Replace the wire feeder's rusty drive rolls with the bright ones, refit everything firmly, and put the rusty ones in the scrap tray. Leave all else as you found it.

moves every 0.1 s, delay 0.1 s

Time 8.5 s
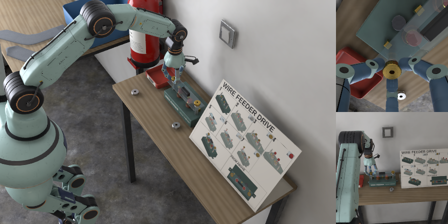C547 R508812590500600500428500431023t500481646i517509646m483510646e440710553

R500500500500499500500t500518492i481489489m519489489
R500500500500491500500
R500500499500479500500i481489489
R499500499500462500500t500516492
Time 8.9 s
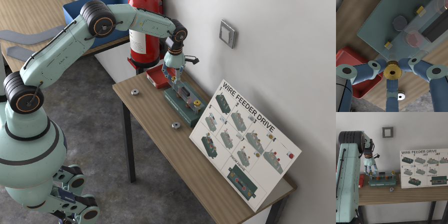C547 R508813590500600500434500425020t500483646i516510646m484509646e440710553

R499499499500448500500i482488489
R500500499500442500500
R500500499500440500500
R500499499500441500500
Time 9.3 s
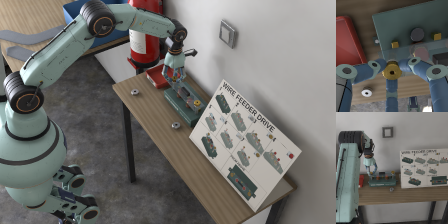C547 R508813590500600500506500400020t500483646i515510646m484509646e440710553

R500500499499441500500
R500500499499441500500
R500500499500440501500
R501500499500441501500
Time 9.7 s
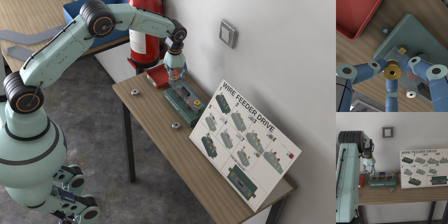C547 R508812590500600500581500441020t500483646i516510646m484509646e440710553

R501500500500440500500
R500500500500442500500
R500500500500441500500
R501500500500441500500i483487489m519490489
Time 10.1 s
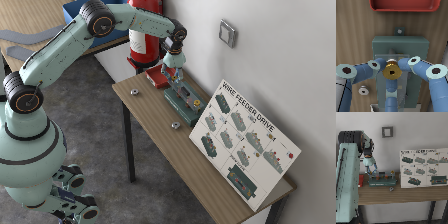C547 R508812590500600500597500526020t500483646i515510646m484509646e440710553

R501500500499441500500
R501500500499441500500
R500500500500441500500
R500500500500440500500
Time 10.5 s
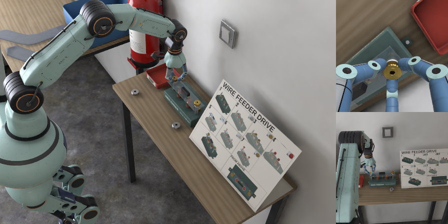C547 R508812589500600500541500591020t500483646i516509646m484509646e440710553

R500500500500441500500
R500500501500442500500
R500500501499441500500
R500500500499442500500
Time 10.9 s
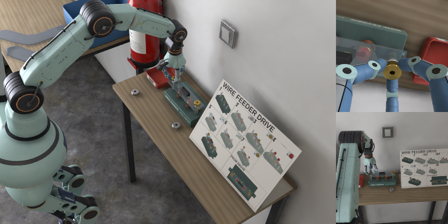C547 R508812589500600500455500589020t500483646i516509646m484510646e440710553

R500500500500440501500
R500500500500440501500
R499500500500443500500
R499500500500452500500
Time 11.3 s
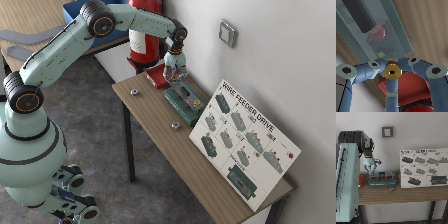C547 R509812590500600500402500521020t500483646i516509646m484510646e440710553

R499500500500464500500
R499500500500480500500
R500500500500494500500
hold
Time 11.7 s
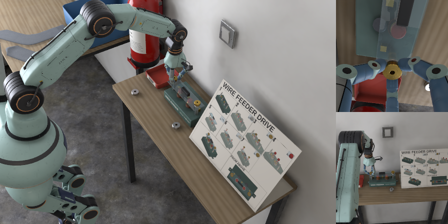C547 R508812590500600500403500477020t500483646i516509646m484509646e440710553

hold
R499500500500502500500t500512495i486491492m514491492
R499500500500505500500t500504499i495497498m505497498
R500499500500516500500t500499500i501501500m499501500
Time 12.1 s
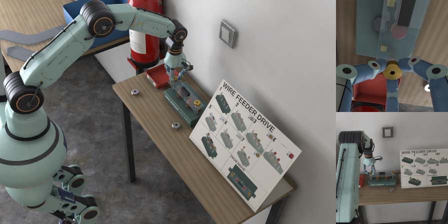C547 R508812590500600500402500479020t500482647i516509646m484509646e440710553

R500499500500528500500t500497499i502502500m497502500
R500500499500541500500t500496499i504503500m496502500
R500500500500551500500
R500499500500556500500t500497500i501501500
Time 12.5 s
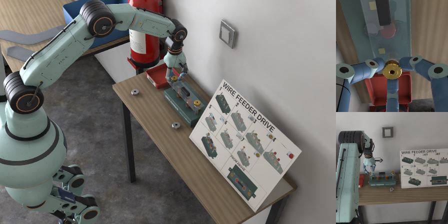C547 R508812589500600500404500528028t500478646i520511646m481512646e440710553

R500499500500556500500i501500500
R500500500500556500500m499500500
R500500500500557500500i501500500
R500500500500557500500i500501500
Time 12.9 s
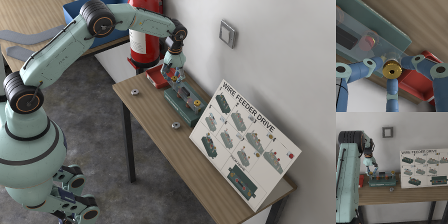C547 R508812590500600500468500595032t500476646i521511646m480512646e440710553

R500500500500557499500i500501500m499500500
R500500500500556499500
R500500500501557500500
R500500500501557500500
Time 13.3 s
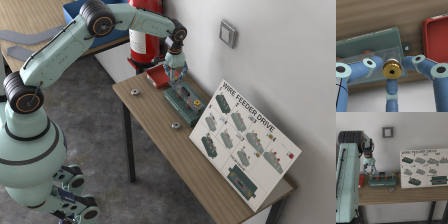C547 R508812590500600500540500592032t500476646i521512646m479512646e440710553

R500500500500557500500
R500500500500556500500
R500500500500557500500
R500500500500557500500
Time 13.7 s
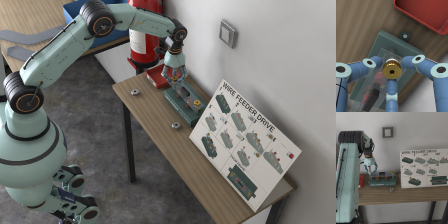C547 R508812590500600500595500530033t500476646i521512646m479512646e440710553

R500500500500557499500
R500500500500557499500
R500500500501558500500
R500500500501558500500
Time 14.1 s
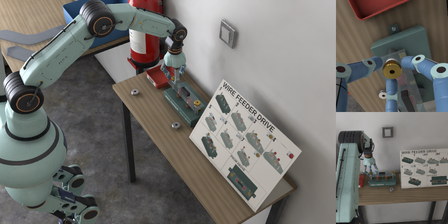C547 R508812590500600500585500448033t500476646i521512646m479512646e440710553

R500500500500557500500
R500500500500557499500
R500500500500556499500
R500500500500556500500
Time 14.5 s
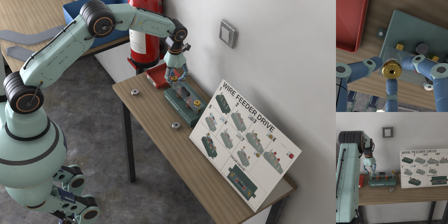C547 R508812590500600500516500401033t500476646i521512646m479512646e440710553

R500500500500555500500
R500500500500546500500
R500500500500535500500
R500500500500519500500
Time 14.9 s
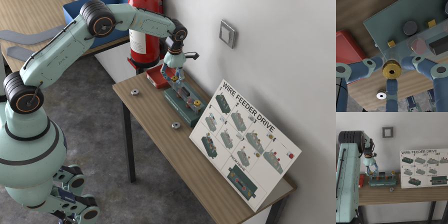C547 R508812590500600500445500416033t500476646i521512646m479512646e440710553

hold
hold
R500500500500499500500t500505500i496498500m504498500
R500500500500498500500
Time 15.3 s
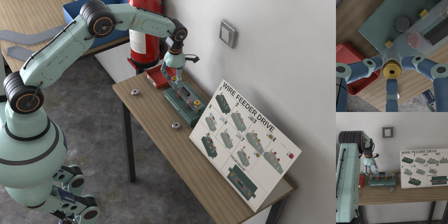C547 R508812590500600500436500423032t500476646i521512646m479512646e440710553

R500500500500496500500i496497500
R500500500500494500500t500502500i496497500m504498500
R500500500500488500500t500499500i498499500m504498500
R500500500500480500500t500503499i496498499m503498499
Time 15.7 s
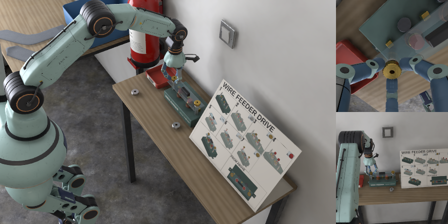C547 R508812590500600500442500418024t500480647i517510647m482510647e440710553

R500500500500468500500t500510496i489493494m511494494
R500500500500457500500t500513494i486490491m514493492
R500500500500449500500i486489491m514493492
R500499500500444500500t500513494i485489491m516493491
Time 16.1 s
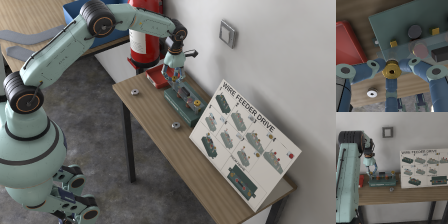C547 R508812590500600500492500400021t500482646i515510646m484508646e440710553

R500499500500442500500t500514493i483487489m518492490
R500499500500441500500t500515493
R500499500500442500500m519491490
R500499500500442500500
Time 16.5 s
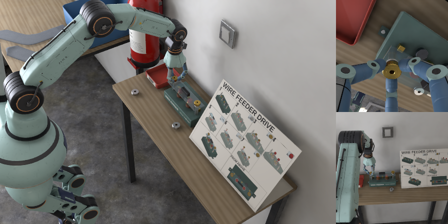C547 R508812590500600500571500429020t500482646i515510646m484509646e440709553

R500499500499441500500
R500499500499442500500
R500499500500441501500
R500499500500441501500
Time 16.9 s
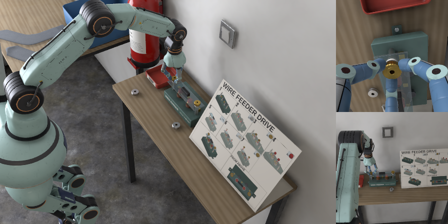C547 R508812590500600500598500519020t500482646i515510646m484509646e440710553

R500499500500441500500
R500499500500442500500
R500499500499443500500i483486489m519491489
R500499500499442500500
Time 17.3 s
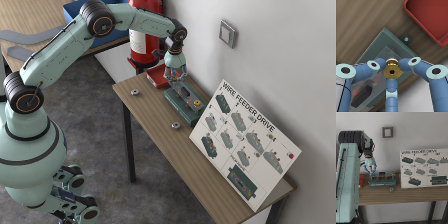C547 R508812590500600500557500582020t500482646i515510646m484508646e440710553

R500499500500442500500
R500499500500441501500
R500499500499441500500
R500499500500442500500
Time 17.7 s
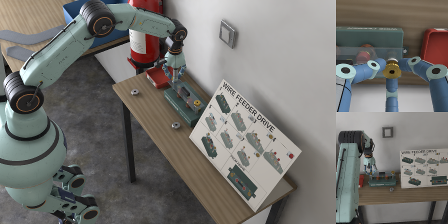C547 R508812590500600500463500593020t500482646i516509646m485509646e440710553

R500499500500441500500
R500499499500441500500
R500499500500443500500
R500499500499443500500
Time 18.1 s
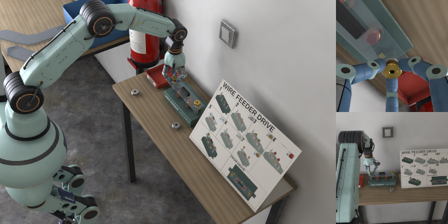C547 R508812590500600500409500541020t500482646i516509646m485509646e440710553

R500499500499452500500
R500499499500466500500
R500499499500481500500
hold
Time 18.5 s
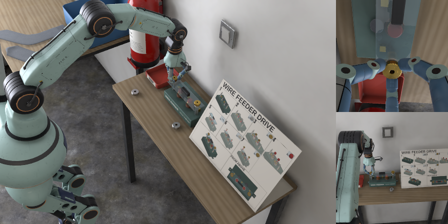C547 R508812590500600500402500480020t500482646i516509646m485509646e440710553

R500499500500499500500
Rt500510496i489490493m512494494
Rt500508497i491492495m509496496
R500499500500502500500t500503499i497497499m503498499
R500500500500506500500t500499500i501500500m499500500
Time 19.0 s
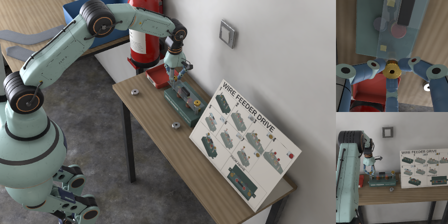C547 R508812590500600500403500477021t500481646i516509646m484509646e440709553

R500500499500516500500t500497500i502501500m498501500
R500500499500527500500t500496499i503502499m497502499
R500500500500541500500
R500500500500551500500t500499500
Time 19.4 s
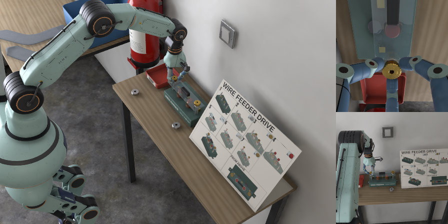C547 R508812589500600500400500508028t500478646i519511646m482511646e440709553

R500500500500556500500t500499500m499501500
R500500500500557500500i501501501m498501501
R500500500500556499500
R500500500500556499500t500499501
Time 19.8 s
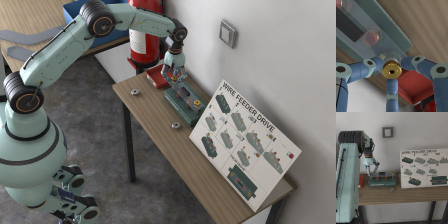C547 R508812589500600500439500579031t500476646i520512646m480512646e440710553

R500500500501557500500
R500500500501556500500
R500500500500558500500
R500500501500557500500
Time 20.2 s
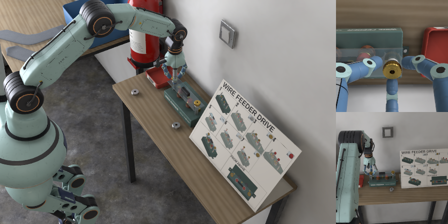C547 R508812589500600500520500598033t500476647i521512647m479512646e440709553

R500500500500557500500
R500500500500556500500
R500500500500556499500
R500500500500557499500
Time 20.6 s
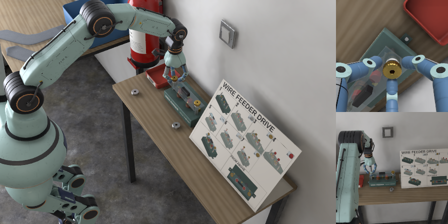C547 R508812590500600500587500549033t500476647i521512647m479512646e440710553

R500500500501556500500
R500500500501557500500
R500500500500557500500
R500500500500557500500
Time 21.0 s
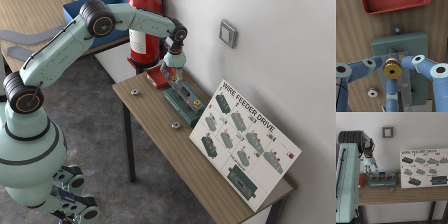C547 R508812590500600500594500466033t500476647i521512647m479512646e440710553

R500500500500556499500
R500500500500557499500
R500500500500557500500
R500500500500557500500
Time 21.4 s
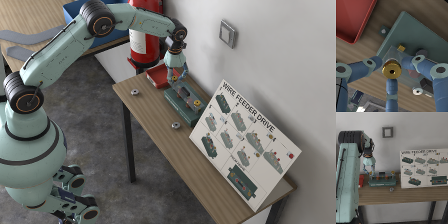C547 R508812590500600500537500407033t500476647i521512647m479512646e440710553

R500500500500557499500
R500500500500555499500
R500500500500546500500
R500500500500535500500
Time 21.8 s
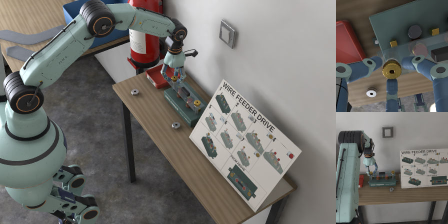C547 R508812590500600500457500410033t500476647i521512647m479512646e440710553

R500500500500519500500
hold
R500500500500501500500
hold
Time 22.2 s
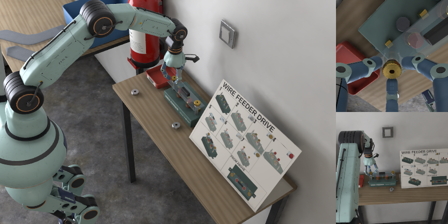C547 R508812590500600500437500423033t500476647i521512647m479512646e440710553

hold
R500500500500499500500t500506500i495497500m504498500
R500500500500498500500
R500500500500496500500t500506500i495497500m504498500
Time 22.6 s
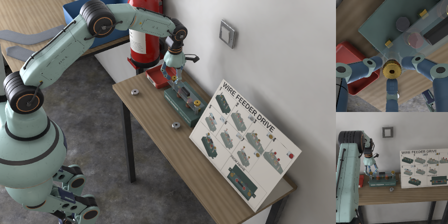C547 R508812590500600500437500422028t500478647i519511647m481511647e440710553

R500500500500494500500i495497500m504497500
R500500500500488500500t500501499i499499499m504497500
R500500500500480500500t500506498i494496497m505497498
R500500500500468500500t500512494i487491492m512494493
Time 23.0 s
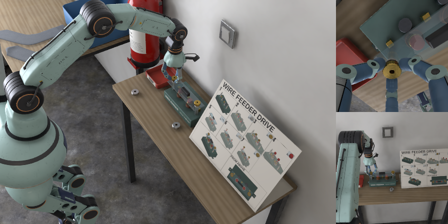C547 R508812590500600500449500414023t500480647i516510647m483509647e440710553

R500500500500457500500t500514494i485490492m515493492
R500500500500449500500i485489491m515492491
R500499500500444500500t500515493i483488490m517491491
R500499500500442500500t500516492i481487488m518490489
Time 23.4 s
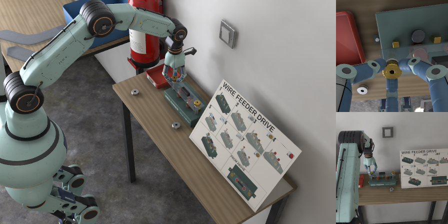C547 R508812590500600500513500401021t500482647i516510647m484509646e440709553

R500499500500442501500t500517492i480487488m519489489
R500499500500442501500
R500499500500441500500
R500499500500441500500
